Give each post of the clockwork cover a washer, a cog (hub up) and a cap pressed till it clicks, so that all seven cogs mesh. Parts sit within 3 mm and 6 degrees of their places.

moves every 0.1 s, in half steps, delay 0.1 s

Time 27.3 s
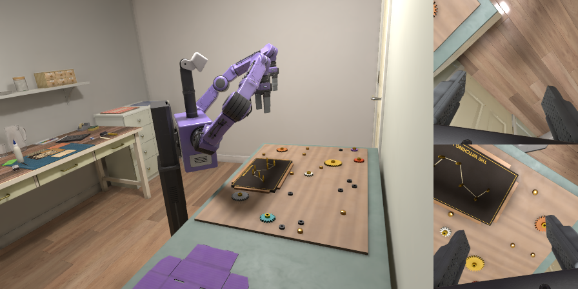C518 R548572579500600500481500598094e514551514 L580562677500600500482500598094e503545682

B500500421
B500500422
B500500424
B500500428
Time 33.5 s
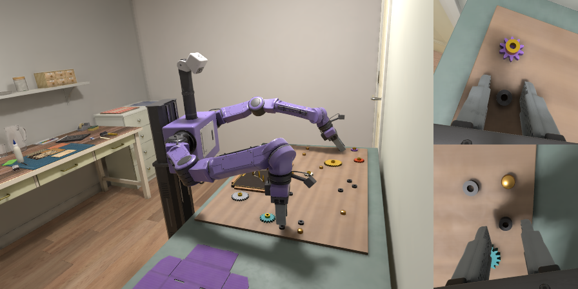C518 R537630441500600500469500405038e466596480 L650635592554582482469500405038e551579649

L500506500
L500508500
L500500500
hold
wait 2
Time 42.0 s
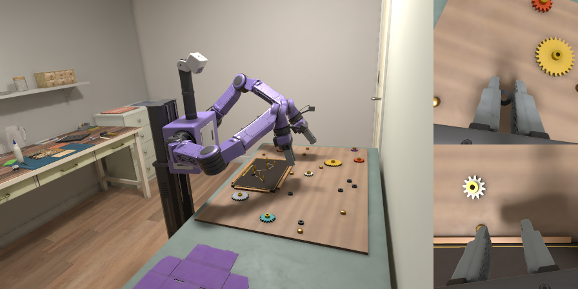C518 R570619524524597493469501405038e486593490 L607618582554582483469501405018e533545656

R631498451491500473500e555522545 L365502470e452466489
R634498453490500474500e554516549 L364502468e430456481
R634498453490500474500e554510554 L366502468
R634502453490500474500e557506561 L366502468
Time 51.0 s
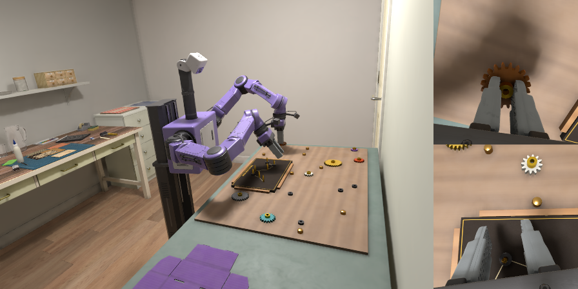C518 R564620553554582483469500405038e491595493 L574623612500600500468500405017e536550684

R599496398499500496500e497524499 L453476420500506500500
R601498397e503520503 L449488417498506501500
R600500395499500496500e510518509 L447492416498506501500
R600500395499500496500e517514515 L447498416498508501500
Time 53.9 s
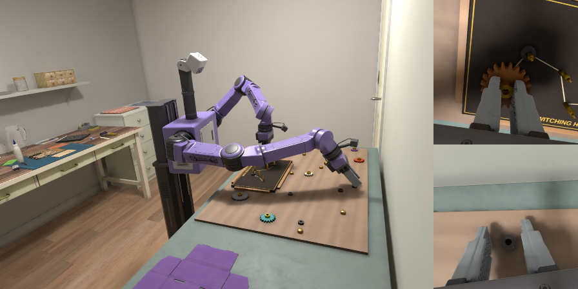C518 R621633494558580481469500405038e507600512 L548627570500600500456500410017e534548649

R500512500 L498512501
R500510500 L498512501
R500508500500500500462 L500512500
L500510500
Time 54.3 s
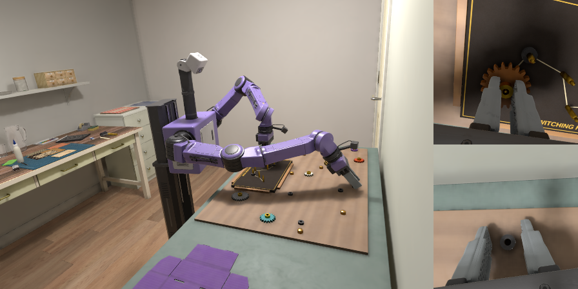C518 R622635494558580482469500405038e507601511 L548629570500600500456500410017e534548648

L501508502500500500510
hold
hold
L500500500
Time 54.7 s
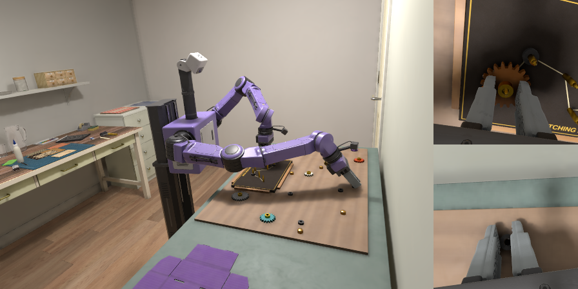C518 R622635494558580482469500405017e507601511 L548630570500600500456500410027e535549648

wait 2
R494466502
R486434503e493482488 L500496500
R458408513500496500500e469488454 L500476500
R424412524500490500500e443502424 L503456497499500498511
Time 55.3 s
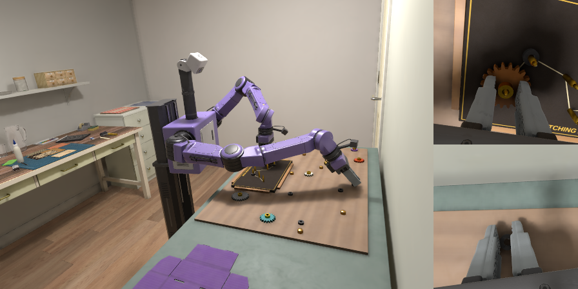C518 R621631494558580482469500405017e506600511 L548630570499600500456500410027e535549648

R392432533500486500500e415512401 L521448478497504493500
R371458539500484500500e399518398 L541452458495508487500
R361480541501484502500e392520408 L559464442491510484500
R356494545501484502500e390516419 L568478434491512482500
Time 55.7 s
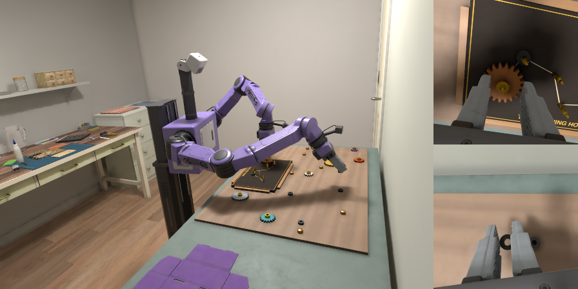C518 R607619499560579485475500403017e495601497 L551623567503600499454500411038e533548647

R355500546501482504500e388510431 L573488430488512481500
R355502547501482504500e385504440 L575492429487512479500
R355502546501482504500e385496449 L574494427487512479500
R355504547501482502500e381492457 L574496427487514479500
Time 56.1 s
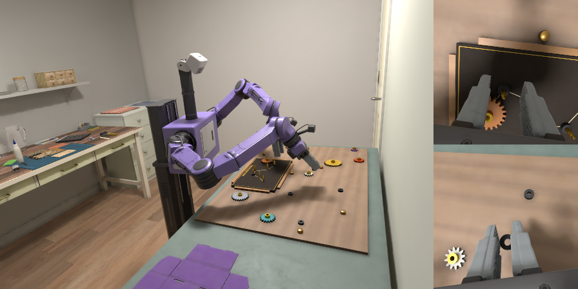C518 R584618506561579490484500401017e476603484 L562620556512599493448500414038e534552640

R355504547499482503500e381488466 L574498427485514478500
R357506547499482503500 L573502425485514478500
R357508547501482504500 L573506425485514478500
R361516545501482504500 L572516428485514478500
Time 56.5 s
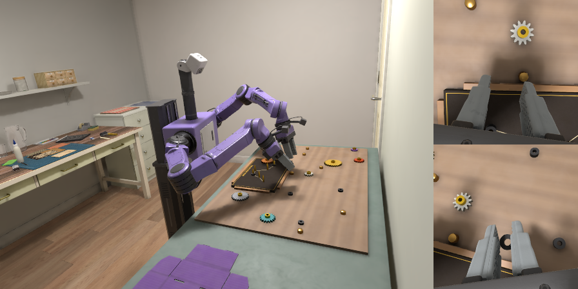C518 R561618513562579496494499400017e457602478 L574620544522596484442500419038e534559632

R384528538501486504500 L567530432484512481500
R414534528501490502500 L560544439484512483500
R451530518501494502500 L543550457488508487500
R478518509501496502500 L528550474
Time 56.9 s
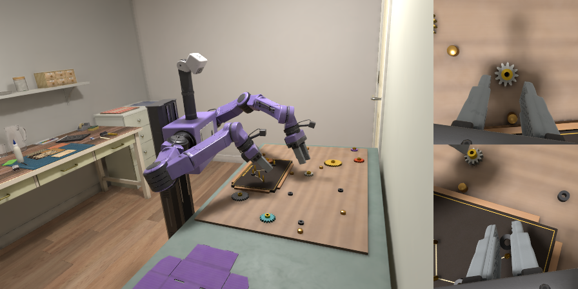C518 R541621519561579501502499400017e437597477 L585623533530592475436500423038e534569623

L514534486
hold
L501506497
hold
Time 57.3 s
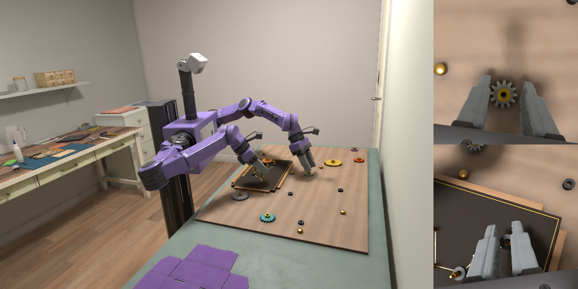C518 R538623520560580502503500400017e434597478 L589630530532590472435500424038e535574621

hold
R500502500 L500504500
R498506501 L500506500
R498510501 L498510501
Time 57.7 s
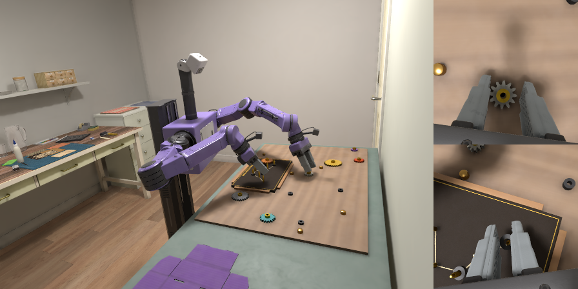C518 R538623520560580502503500400017e434597478 L589630529533590472435500424038e534574621

R498514501 L500510500
R500514500 L501512502
R500514500 L501512502
R500514500 L500512500
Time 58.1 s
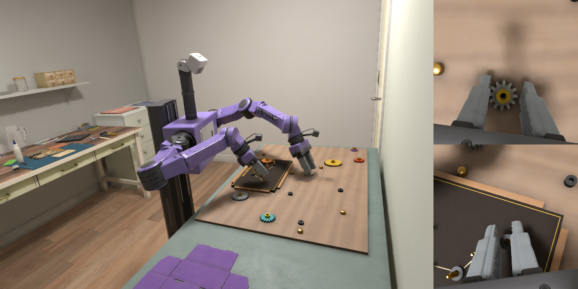C518 R538626520560580502503500400017e433597478 L588632529533590472435500424038e535575620

R500514500 L500510500
R500514500 L500506500500502500462
R500514500 L500504500
R500514500
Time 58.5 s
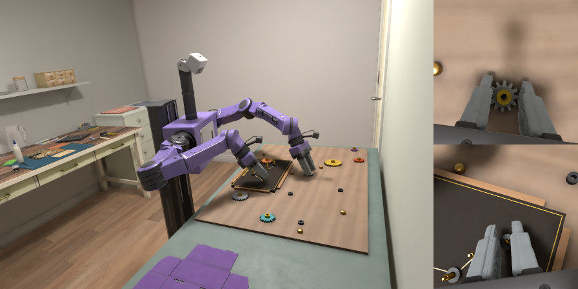C518 R538628520560580502503500400017e433597478 L589634529533590472434500425018e535575620

R500514500
R500516500
R500516500
R501514502
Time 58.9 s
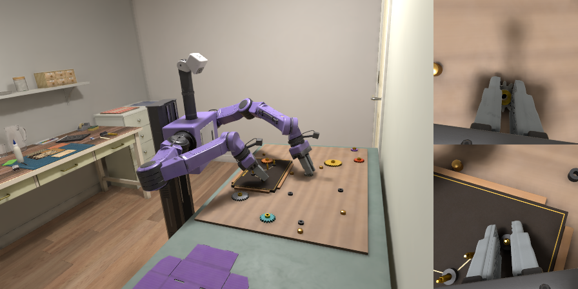C518 R538630520560580502503500400017e433597478 L589634529532590472434500425016e535575621

R501510502
R500506500500500500510
R500504500500500500509
hold
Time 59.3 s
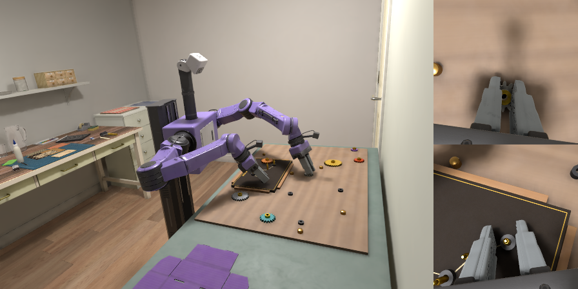C518 R538632520560580502503500400027e432597478 L589634529532590472434500425016e535575621

hold
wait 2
R500468500 L498476501
R501438497501500502500 L495450504500498500500
R514424481500500511500 L483424517499496498500
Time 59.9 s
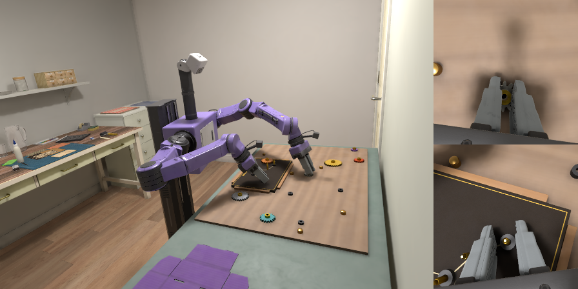C518 R538632520560580502503500400026e432597478 L588633529532590472434500425016e535575621

R527432465499500524511 L468418532500494500500
R541456451499500535500 L452430547500492500500
R548476442497500542500 L440448559501492502500e494410571
R550492437498500544500 L428468568501490502500e489412575
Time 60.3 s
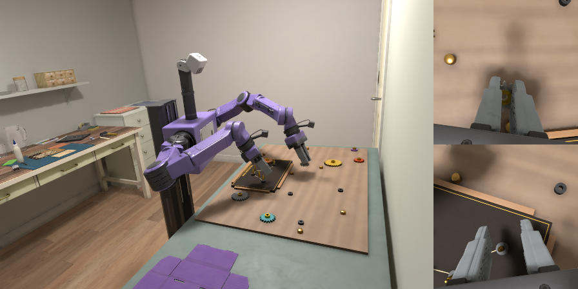C518 R541621515552585502503500400037e442597477 L584621533534590472436500423016e534565626

R551498434497500546500 L422482574501490502500
R547506436497500546500 L418494576501488502500
R545514435497500546500 L419502578501488502500
R540532434496500545500 L418510576501488502500
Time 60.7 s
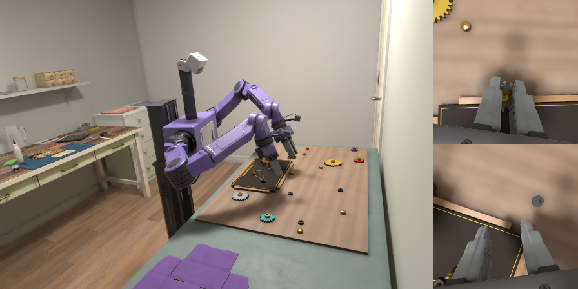C518 R550620505528596501503501400037e460597478 L572617544535590474441500420016e531550638

R537546436497500542500 L422516574501488502500
R527558448497500531500e563510522 L438524560503490501500
R516560465497500520500 L455530544
R508546482 L476524525
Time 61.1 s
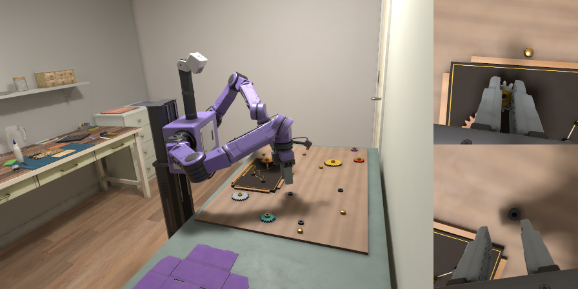C518 R556627494503600501504501400037e475596483 L559620557537590476446500416016e524540647

R503528490498500505500 L487514512500498500500
hold
L499502503
hold
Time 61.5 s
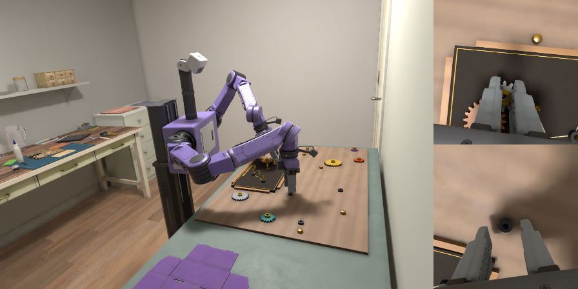C518 R557631493500600500504500400037e476597484 L557622559537590477447500415016e523539648

R500500500
R500502500 L500502500
R500504500 L500506500500502500500
R500508500 L500510500
R500510500 L500512500
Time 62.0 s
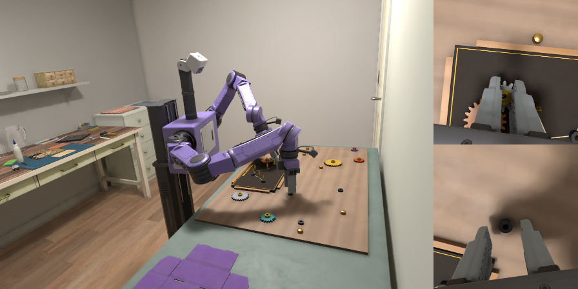C518 R557632493500600500504500400037e476598484 L557622559537590477447500415016e523539647

R500512500 L500512500
R500512500 L500512500
R501512502 L500512500
R501512502 L500512500
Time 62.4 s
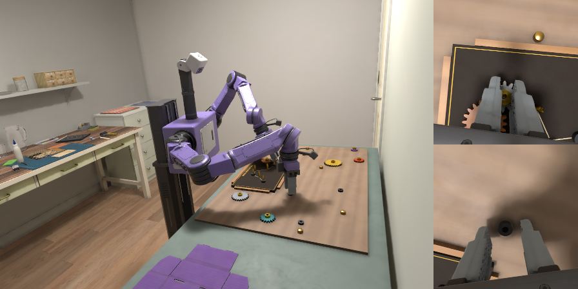C518 R557634492500600500504500400037e476598484 L557624559537590477447500416016e524540647

R500512500 L500512500
R500512500 L500512500
R500512500 L500512500
R500510500 L500514500
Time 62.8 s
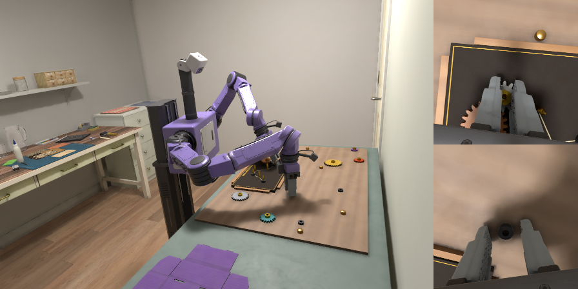C518 R557636492500600500504500400037e476599484 L557627559537590477446500416016e524540646

R500508500500500500462 L500512500
L498510501
L498508501500500500511
hold
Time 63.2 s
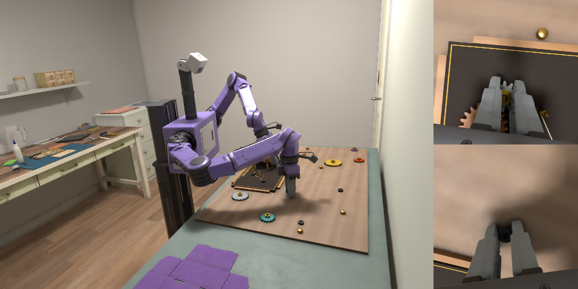C518 R557637493500600500504500400017e476600484 L557628559537590477446500416016e524541645

hold
hold
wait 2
R499472503 L507470508501500502500
R495442509 L519444516501500504511
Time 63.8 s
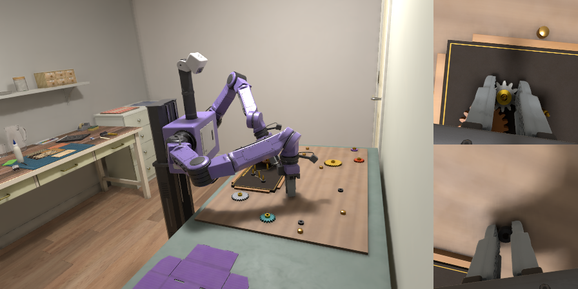C518 R557637493500600500504500400017e476600484 L557629559537590477446500416027e524541645

R487418531e500464500 L547436542506500509500e530506559
R474414558e493460499 L573452568510500513500
R465430583e490464497 L596476589512500519500
R456452600e488470496 L603492596513498521500
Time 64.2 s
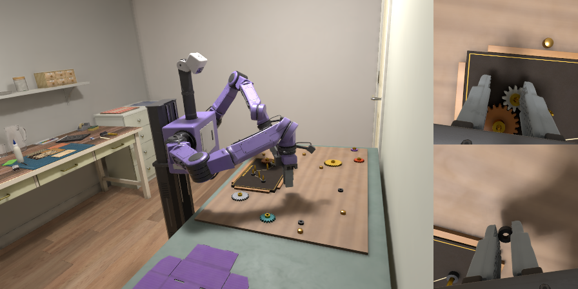C518 R555627496500600500504500400017e475595484 L563621564533592479446500416038e528541653

R449474609 L605500600513498523500
R447486614 L605502600515498522500
R446496617 L604502603515500522500
R446500619 L602504603515500522500
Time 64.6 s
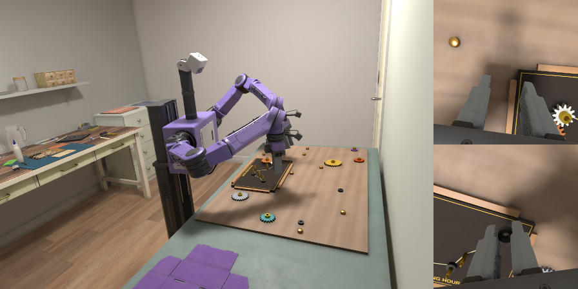C518 R548620513500600499504499400017e474590483 L580620580522597486447500415038e536547663

R446502619 L602506603513500521500
R446504619e516488509 L600512604513498521500
R446510619e524492512 L597528601513498521500
R447516614 L589544593512498519500
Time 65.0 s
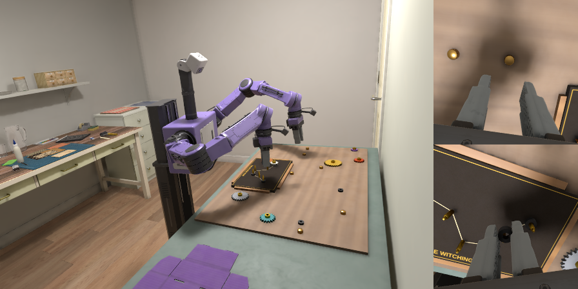C518 R539620532500600499504499400017e474587484 L597621596510599494447500415038e542555667

R457526593 L567558570510500513500
R469532567 L542560546507500508500
R482526540 L520544522
R490514517502500499500 L507524508
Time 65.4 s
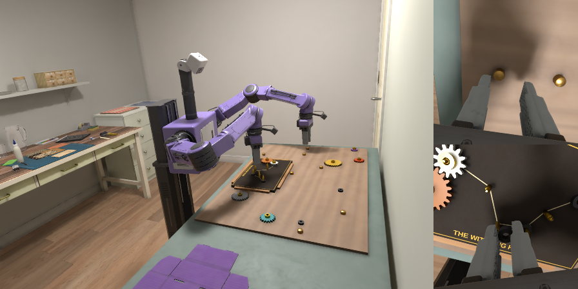C518 R532624549500600499504499400017e479587486 L609630610500600499448500415038e548564666

hold
hold
hold
L500500500
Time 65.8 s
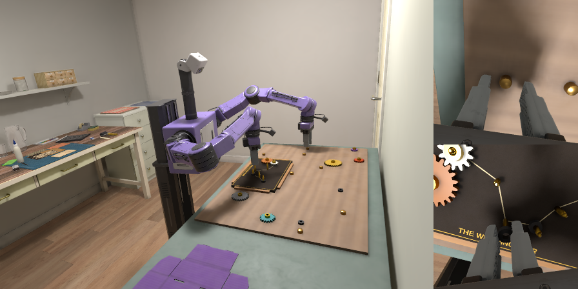C518 R531626550500600500504500400017e479587486 L610632610500600500448500415038e548565666

R500502500 L500502500
R500506500 L500506500
R500510500 L500510500
R500514500 L500512500
R500514500 L500514500
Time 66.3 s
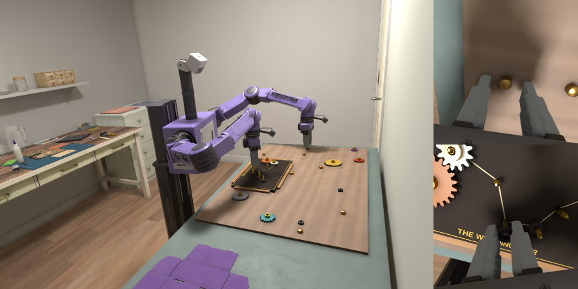C518 R531627550500600500504500400017e479588486 L610633610500600500448500415038e548565666

R500514500 L498514501
R500514500 L498514501
R500514500 L500514500
R500514500 L500514500
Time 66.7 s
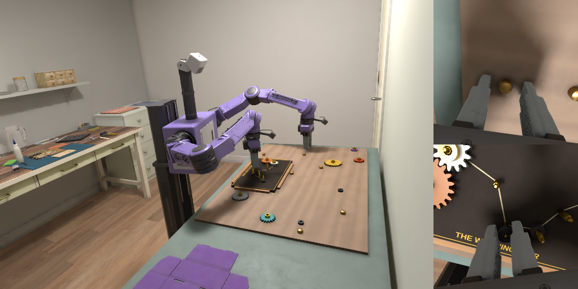C518 R531629550500600500504500400017e479589486 L610635610500600500448500415038e549566666

R500514500 L500512500
R498514501 L500508500500500500462
R498514501
R500514500
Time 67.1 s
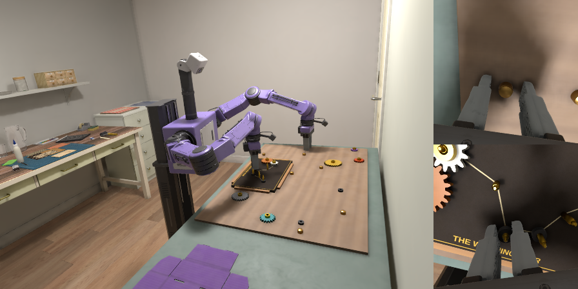C518 R531631550500600500504500400017e479590486 L610637610500600500448500415021e549566666

R500514500
R500514500
R500512500
R500508500500500500510
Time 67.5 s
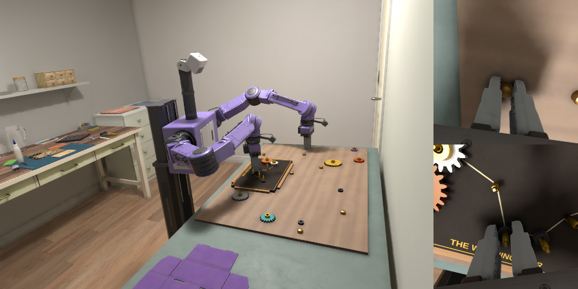C518 R531634550500600500504500400017e479592485 L610637610500600500448500415016e549566666

R500504500500500500509
hold
hold
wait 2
R500466500e503488503 L497474499
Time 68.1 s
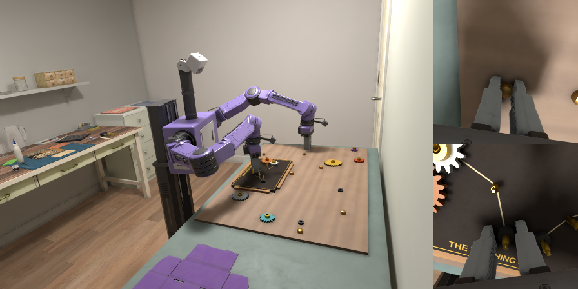C518 R531634550500600500504500400026e479592485 L610637610500600500448500415016e549566666

R505434496e504472505 L492446497
R532418477500502496500 L477424486
R562428451501504491511 L457420474
R590452429501508487500 L438432458
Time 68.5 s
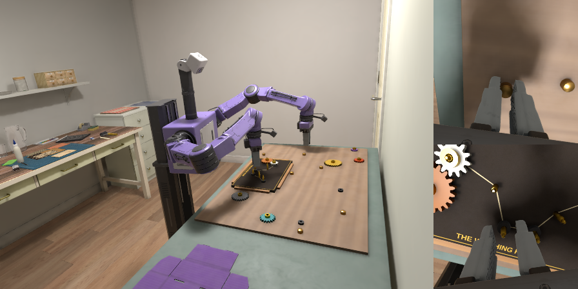C518 R533625548501600500503500400026e479589486 L608629609500600500448500415016e548564667

R608472414500508483500 L423450449e476462499
R614486409499510481500 L414470442
R617492405499508481500e521526509 L409484440
R617498405499510481500e527528513 L406492439
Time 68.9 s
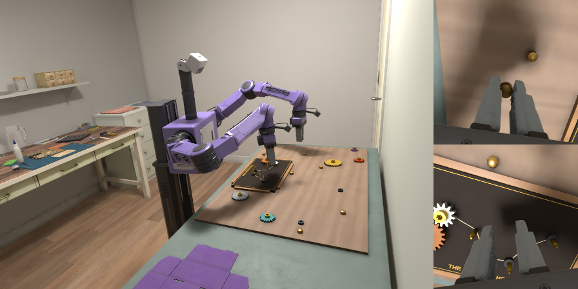C518 R550620535510600500498500400034e480589486 L596621601501600500448501415016e544557666

R619498405499510481500e530530516 L406496437
R617500405499510481500e539528523 L404498437
R616500404497508482500 L404500437
R616500404496508480500 L404502439
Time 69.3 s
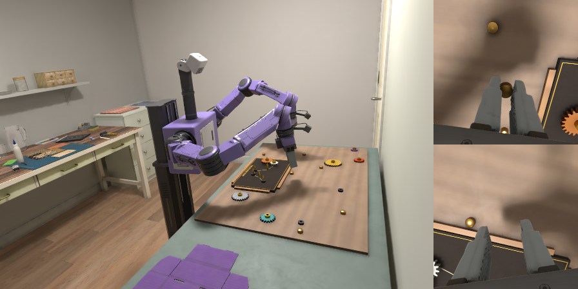C518 R570619520519598500493501400037e485593489 L580620591501600500448501415016e540552663

R616500404496508480500 L406500439
R616502404496510480500e552506544 L406500437
R616506404496510480500e558502554 L406504437
R613524405496510480500e559506560 L406508439
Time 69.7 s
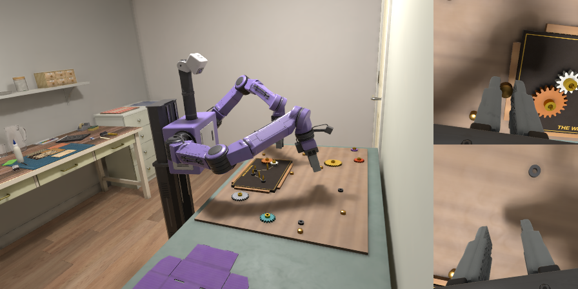C518 R588619504528596497488501401037e493594495 L565620580501600501448501415016e536548658

R605542413496508480500 L410516441
R579556434496506484500 L425524453
R551560456496504489500 L445528466
R525544477 L468522480
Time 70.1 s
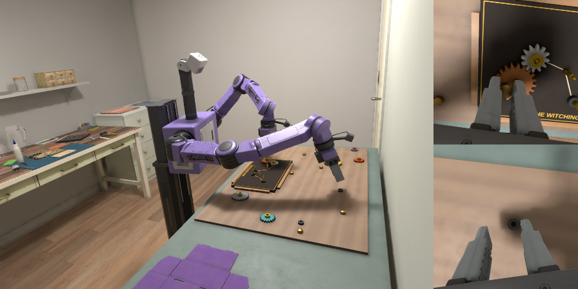C518 R605627490537593495484501401037e504595507 L550624571500600501448501415016e532546649

L485514491
R506510498
hold
hold
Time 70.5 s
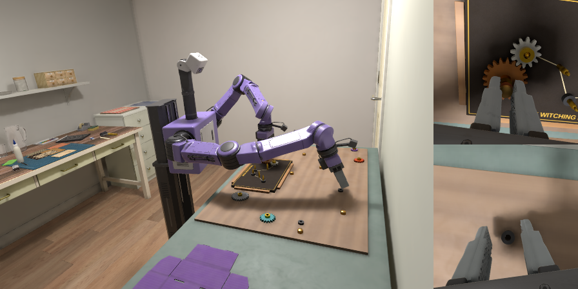C518 R606630489538592494484500401037e504596507 L548625569500600500448500415016e532546648

hold
R500502500
R500506500 L499504503
R500510500 L499506503
R500512500 L499510503
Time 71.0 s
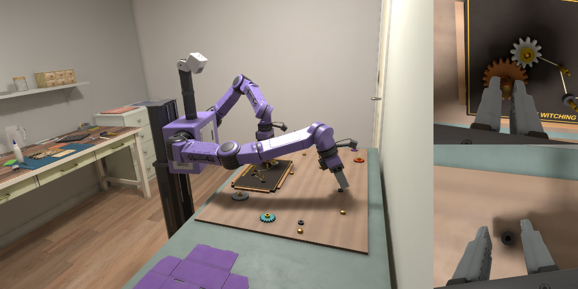C518 R606631489538592494484500401037e504596507 L548626570500600500448500415016e532546648

R500512500 L500510500
R500510500 L500510500
R500510500
R499512503
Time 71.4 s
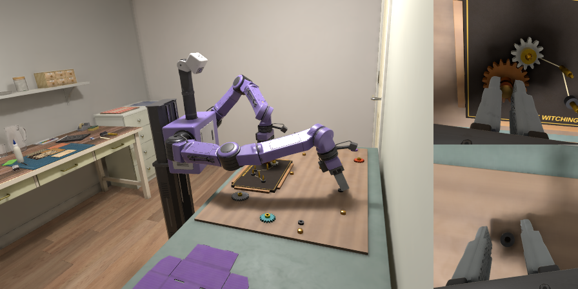C518 R606633489538592494484500401037e504597507 L548628570500600500448500415016e532546648

R499512503
R498512501
R500512500
R500510500
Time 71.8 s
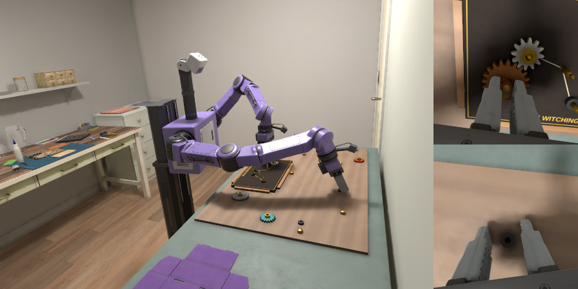C518 R606635489538592494484500401037e503598506 L548628570500600500448500415016e532546648

R500508500 L500500500
hold
hold
hold
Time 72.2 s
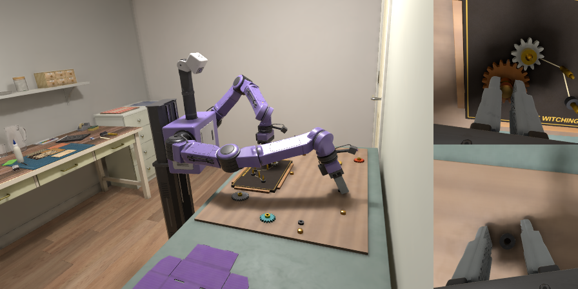C518 R606636489538592494484500401037e503599506 L548628570500600500448500415016e532546648

R500500500500500500462 L500500500498500501511
hold
hold
hold
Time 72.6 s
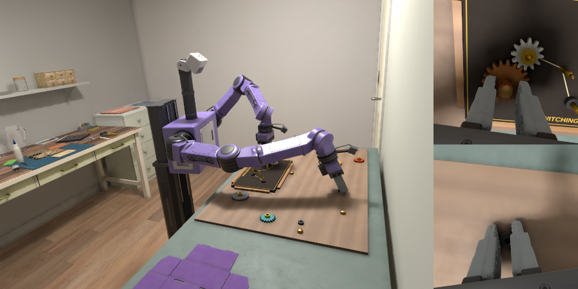C518 R606636489538592494484500401017e503599506 L548628570500600500448500415027e532547648

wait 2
R497466503 L514478497499500496500
R491434510e494478496 L532458494497500493511
R470410532e481480473 L565452485493500488500
R446412554e462490453 L592462478489500483500
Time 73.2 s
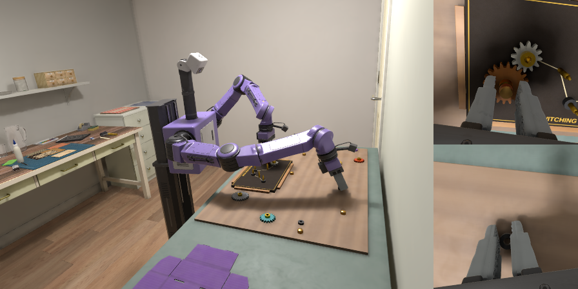C518 R606632490538592494484500401017e503597506 L550625569501600499448500415037e532546648

R425432577e445502438 L614478473487500479500
R411460590e440506436 L624488472487500477500
R402482600e435508440 L628492470486500476500
R397494604e440506448 L628494470485500474500
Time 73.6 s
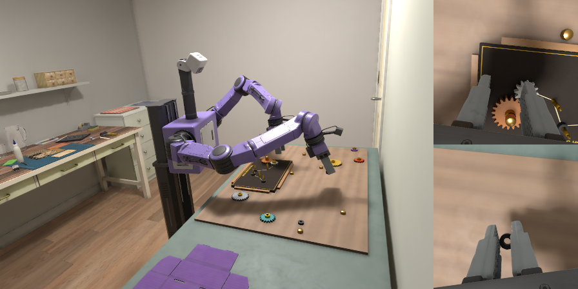C518 R596620500539592493483500401017e495596497 L567620565511599493448500415038e534548647

R396500606e449502458 L629496472485500474500
R396502606e454498467 L629496472484500472500
R398502606e464496474 L630498474482500473500
R398502606 L630498474482500473500
